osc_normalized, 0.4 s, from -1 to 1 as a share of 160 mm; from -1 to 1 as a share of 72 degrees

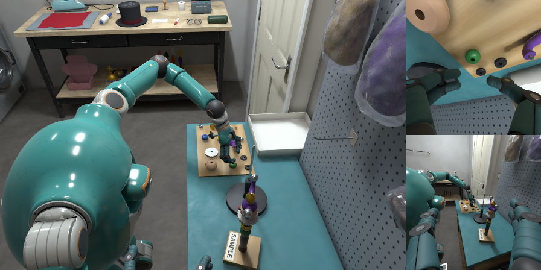R 266 -306 411, 32 95 -7, 94 -31 13, 126, tips 0 -75 146, 12 74 147, -12 74 147. L 500 288 68, 35 -24 -90, 56 83 0, 42, tips 0 31 131, 12 -28 131, -12 -28 131. Base. Camera 323 -564 934, 4 76 -65, 100 -6 -1

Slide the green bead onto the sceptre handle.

[0.000, 0.000, 0.000, 0.000, 0.000, 0.000, -1.00, 0.000, 0.000, 0.000, 0.000, 0.000, 0.000, 0.000, 0.000, 0.000, 0.003, 0.002, -0.006, 0.000, 0.000, 0.000, 0.42, 0.000, -0.008, -0.034, 0.000, -0.003, 0.004, 0.000, -0.009, 0.003, 0.000, 0.000, 0.000]
